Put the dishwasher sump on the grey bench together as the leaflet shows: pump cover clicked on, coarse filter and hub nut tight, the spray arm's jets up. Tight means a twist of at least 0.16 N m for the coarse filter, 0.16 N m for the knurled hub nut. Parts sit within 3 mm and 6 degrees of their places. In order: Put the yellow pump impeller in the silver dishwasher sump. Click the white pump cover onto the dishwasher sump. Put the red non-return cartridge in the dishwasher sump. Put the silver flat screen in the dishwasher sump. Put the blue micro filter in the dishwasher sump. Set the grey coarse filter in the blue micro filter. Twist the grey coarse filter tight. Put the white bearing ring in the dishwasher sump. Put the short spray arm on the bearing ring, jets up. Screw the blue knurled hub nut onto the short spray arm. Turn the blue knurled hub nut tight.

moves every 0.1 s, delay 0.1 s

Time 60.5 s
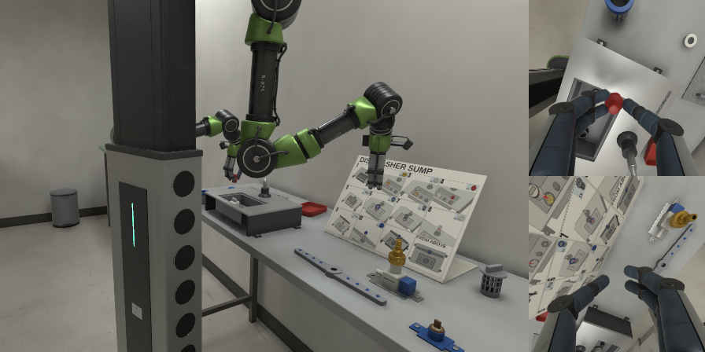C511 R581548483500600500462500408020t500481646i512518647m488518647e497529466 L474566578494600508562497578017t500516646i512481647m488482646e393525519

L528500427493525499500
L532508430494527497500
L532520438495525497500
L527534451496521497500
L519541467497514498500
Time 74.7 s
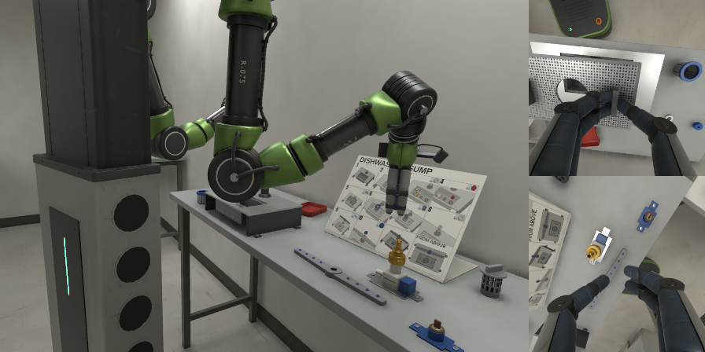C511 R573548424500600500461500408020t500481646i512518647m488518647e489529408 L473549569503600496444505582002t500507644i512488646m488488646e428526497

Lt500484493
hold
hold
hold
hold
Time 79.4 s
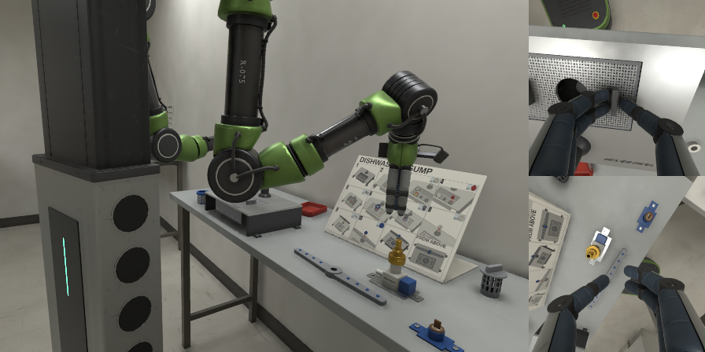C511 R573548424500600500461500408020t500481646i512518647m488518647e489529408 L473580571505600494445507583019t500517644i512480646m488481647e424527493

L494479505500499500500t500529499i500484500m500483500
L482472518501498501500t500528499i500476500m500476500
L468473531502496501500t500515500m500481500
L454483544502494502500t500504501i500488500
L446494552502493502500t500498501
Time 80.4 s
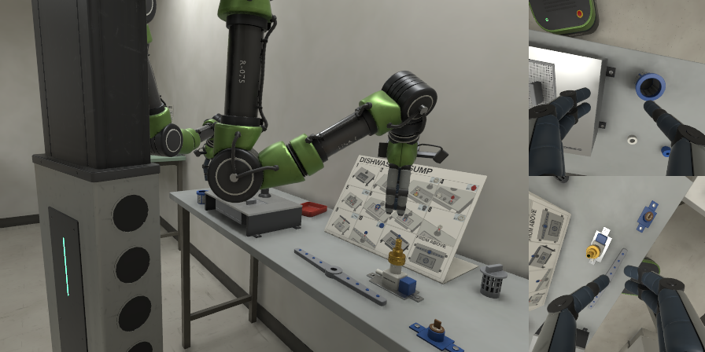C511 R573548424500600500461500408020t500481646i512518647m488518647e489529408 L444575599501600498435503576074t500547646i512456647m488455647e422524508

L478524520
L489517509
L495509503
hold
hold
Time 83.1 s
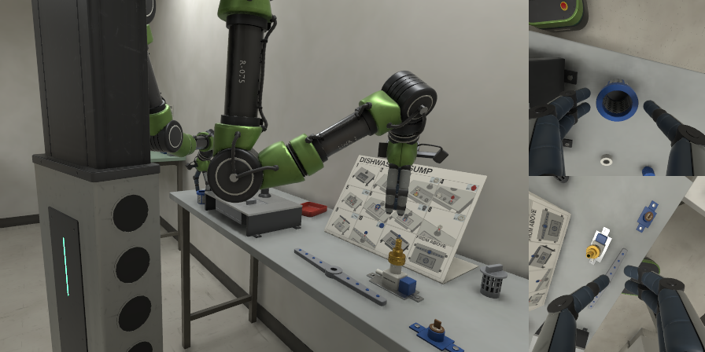C511 R573548424500600500461500408020t500481646i512518647m488518647e489529408 L436589606500600500433500574074t500546646i512456647m488455647e422522511

Lt500495500
Lt500495500i500505500m500505500
Lt500495500i500505500m500505500
Lt500495500i500505500m500505500
Lt500495500i500505500m500505500
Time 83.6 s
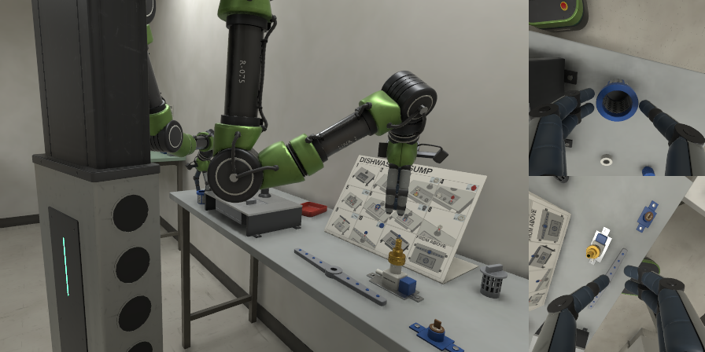C511 R573548424500600500461500408020t500481646i512518647m488518647e489529408 L436589606500600500433500574061t500539646i512462647m488462647e422522511

Lt500495500i500505500m500505500
Lt500495500i500505500m500505500
Lt500499500i500501500m500501500
Lt500492498i500506499m500506499
Lt500484496i500512497m500512497
L500498499t500479494i500516496m500516496
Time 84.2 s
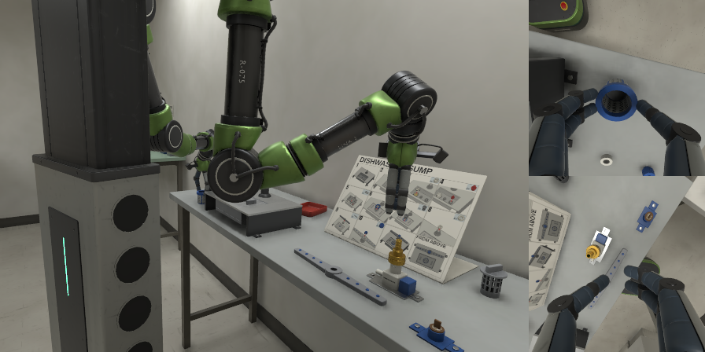C511 R573548424500600500461500408020t500481646i512518647m488518647e489529408 L436589606500600500433500574051t500534645i512466647m488466647e422522511

L500489499
L500478499t500480495i500517497m500516497
L503463495500501500500
L509452489499503501500
L519447478499506502500
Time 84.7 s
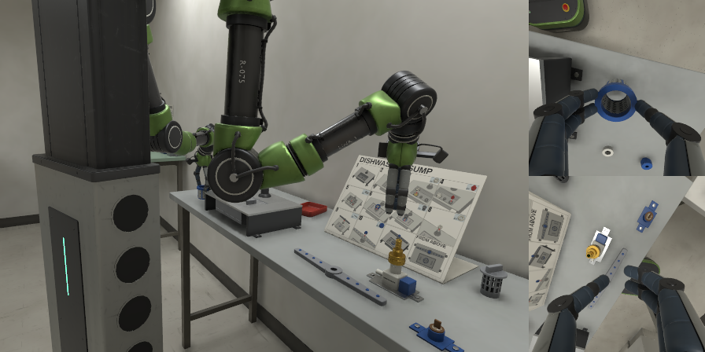C511 R573548424500600500461500408020t500481646i512518647m488518647e489529408 L437579605500600500434500575050t500533645i512466647m488466647e421523510

L529449467498510502500
L538457457498512503500
L544465452497514503500
L547474448497515504500
L549480446497516503500
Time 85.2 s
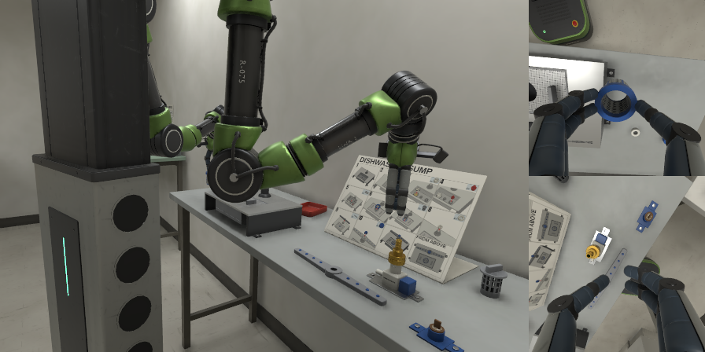C511 R573548424500600500461500408020t500481646i512518647m488518647e489529408 L451563592496600499445499584050t500533645i512466647m488466647e423525503

L550485444497517504500
L551488444497517504500
L551493444498517504500
L550498445498516504500
L545507450498514503500
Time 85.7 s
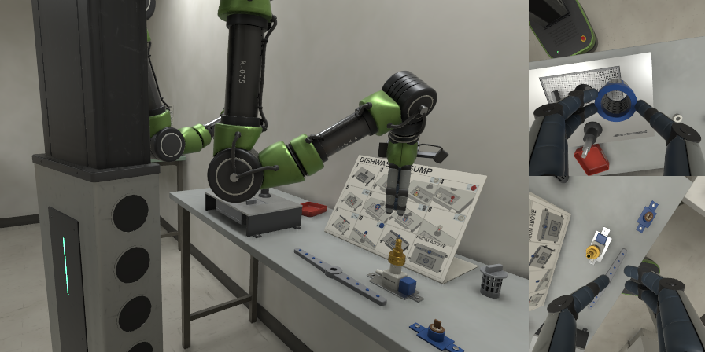C511 R573548424500600500461500408020t500481646i512518647m488518647e489529408 L474558568489599497468499595050t500533645i512466647m488466647e427527493

L537516459498512503500
L524523472
L512524485499505500500
L504518494
hold
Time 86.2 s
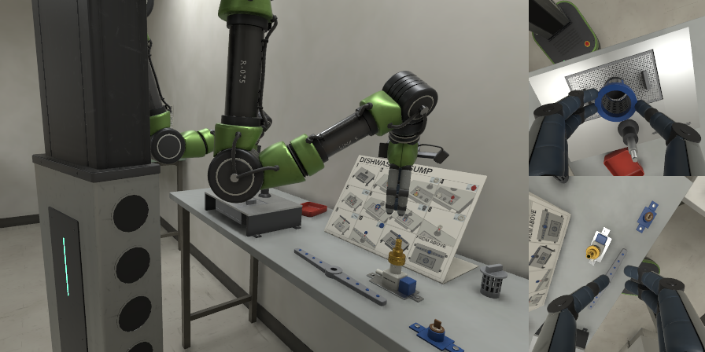C511 R573548424500600500461500408020t500481646i512518647m488518647e489529408 L484565557486599497479500598050t500533645i512466647m488466647e428527490

hold
hold
hold
L498503499
L497507499
L496509499
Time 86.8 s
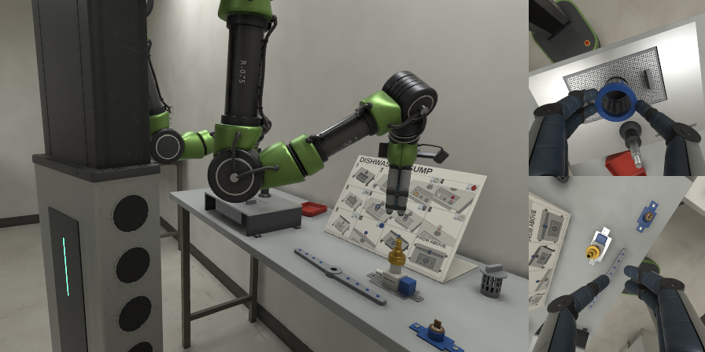C511 R573548424500600500461500408020t500481646i512518647m488518647e489529408 L484567557486599497480500598050t500533645i512466647m488466647e427527489

L497509499
L498507499
L499506499
L500504500
L500504500
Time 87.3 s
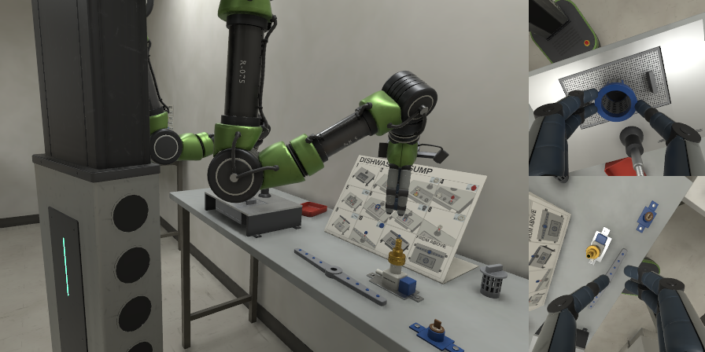C511 R573548424500600500461500408020t500481646i512518647m488518647e489529408 L483570557486599497480500598050t500533645i512466647m488466647e427527489

L501503500
L501503500
L500504499
L498506499500500498500
L495508499501500495500
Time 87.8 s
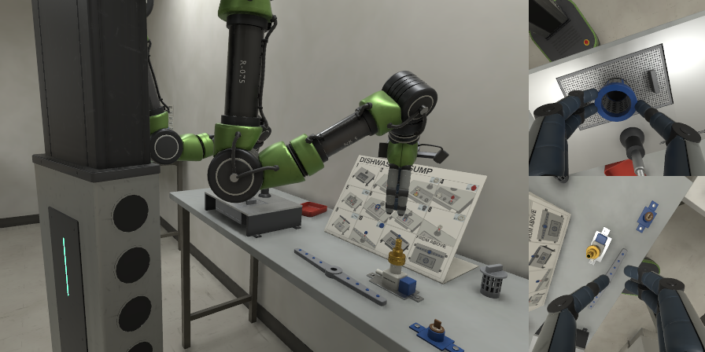C511 R573548424500600500461500408020t500481646i512518647m488518647e489529408 L484572557487599497480500598050t500533645i512466647m488466647e427527489

L493510500501500493500
L493512500501500491500
L493513499501500491500
L495513499501500493500
L497513499
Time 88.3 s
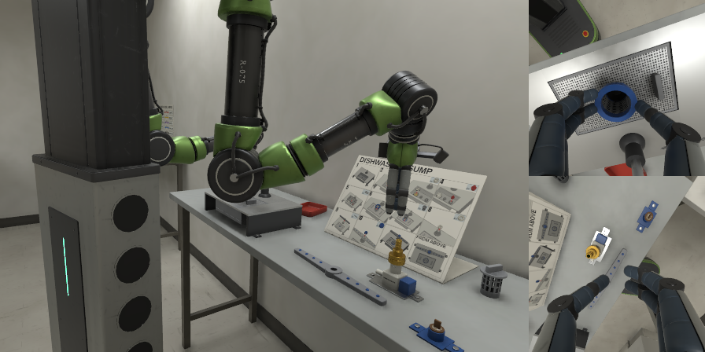C511 R573548424500600500461500408020t500481646i512518647m488518647e489529408 L482577557497600498480501598050t500533645i512466647m488466647e421529485

L498509500500500498500
hold
hold
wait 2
L499499499t500486497i500513497m500513497
L499498499t500495499i500505499m500504499
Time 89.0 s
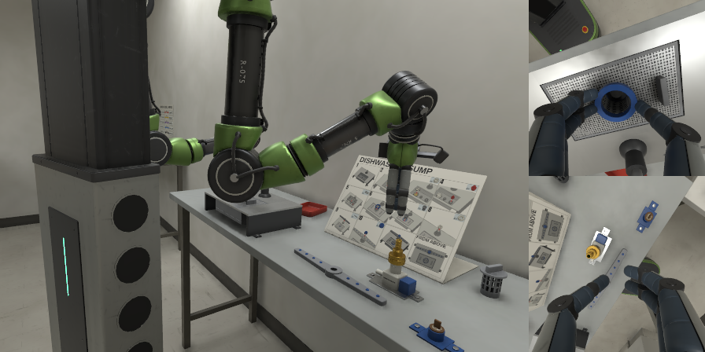C511 R573548424500600500461500408020t500481646i512518647m488518647e489529408 L482579557499600498480501598050t500533645i512466647m488466647e420529485

Lt500501500i500499500m500499500
Lt500502500i500498500m500498500
Lt500503500i500497500m500497500
Lt500504500i500496500m500496500
Lt500508500i500492500m500492500
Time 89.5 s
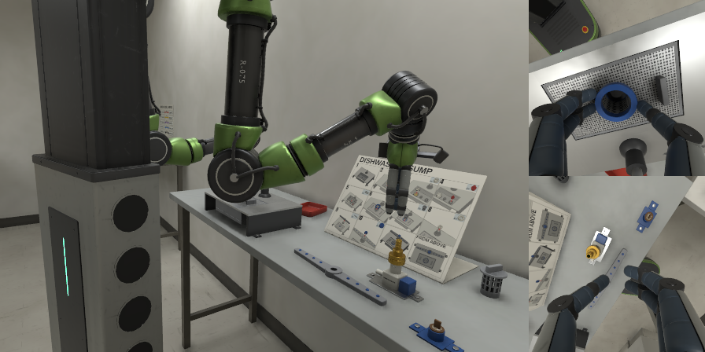C511 R573548424500600500461500408020t500481646i512518647m488518647e489529408 L482579557499600498480501598057t500537645i512463647m488463647e420529484

Li500494500m500494500
Lt500505501
hold
R504500500500499500500t500496500i500504500m500504500 L499495500500499499500
R513502501500496500500 L498484500500498498500
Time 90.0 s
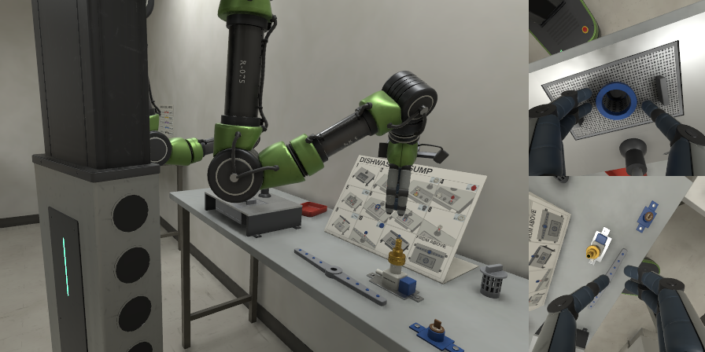C511 R574548424500600500462500408021t500480646i512519647m488518647e489530408 L482579557499600498479501598070t500544646i512457647m488457647e420529485

R526504503500492500500 L495473503500492494500
R541507504500488500500 L490465507501480486500
R554509506500485500500 L485464510501468478500
R564510507500482500500 L481470511500458471500
R569511507500480500500 L479478511499452468500
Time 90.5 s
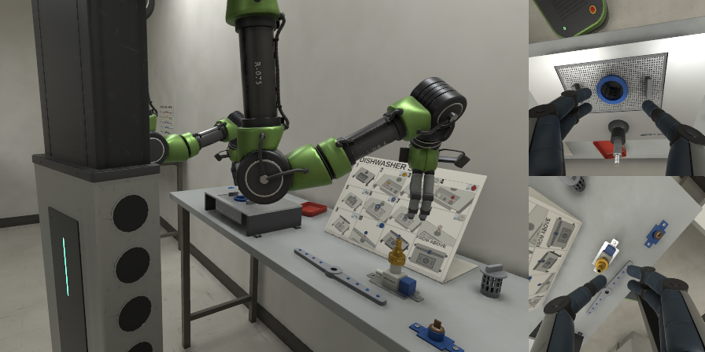C511 R590551427499600500477500403028t500477646i512522647m488522647e507529408 L478567559521598502452508587070t500544646i512457647m488457647e416529482

R572511508501480499500 L478486510497449467500
R573513508501479499500 L480491510495448467500
R572515508501479499500 L482495509493447468500
R570520508500480499500 L484498510491446469500
R567526508500481499500 L486499511490445470500
